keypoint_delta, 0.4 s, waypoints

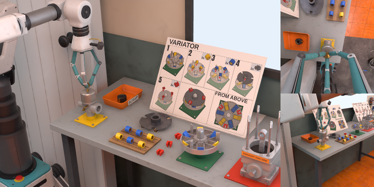R -243 793 1597, 0 100 0, -87 0 -50, 14, tips 0 -13 198, 11 7 199, -12 7 199. Camera 952, -2 47 88, 100 5 0

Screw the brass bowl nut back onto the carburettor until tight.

R501505499487500494511500508t500511496i485491493m515491494
